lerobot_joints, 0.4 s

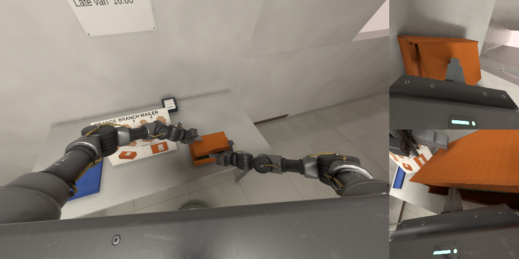R joints 35 45 -91 100 3 -14 78, 451 -129 890, 47 66 -59, 53 -74 -42, 0. L joints 59 13 -99 71 -20 -4 140, 557 -66 919, 22 -70 -69, 2 -70 71, 0. Torso joints 930. Base. Head -4 54. Camera 123 -5 1616, 59 -4 -81, -7 -100 0
{"right_j1.pos": 35.1, "right_j2.pos": 44.5, "right_j3.pos": -90.5, "right_j4.pos": 99.8, "right_j5.pos": 3.1, "right_j6.pos": -13.8, "right_j7.pos": 78.1, "right_grip.pos": 0, "left_j1.pos": 58.8, "left_j2.pos": 12.9, "left_j3.pos": -98.7, "left_j4.pos": 71.0, "left_j5.pos": -20.3, "left_j6.pos": -4.2, "left_j7.pos": 140.3, "left_grip.pos": 0, "t1.pos": 930.0, "forward.pos": 0.0, "left.pos": 0.0, "turn_left.pos": 0.0, "pan.pos": -3.9, "tilt.pos": 53.9}

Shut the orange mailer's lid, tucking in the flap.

{"right_j1.pos": 35.6, "right_j2.pos": 44.7, "right_j3.pos": -91.9, "right_j4.pos": 100.2, "right_j5.pos": 4.1, "right_j6.pos": -14.2, "right_j7.pos": 78.3, "right_grip.pos": 0, "left_j1.pos": 58.5, "left_j2.pos": 12.8, "left_j3.pos": -98.8, "left_j4.pos": 70.8, "left_j5.pos": -20.3, "left_j6.pos": -4.1, "left_j7.pos": 140.1, "left_grip.pos": 0, "t1.pos": 929.4, "forward.pos": -0.1, "left.pos": 0.0, "turn_left.pos": 0.0, "pan.pos": -3.9, "tilt.pos": 53.9}
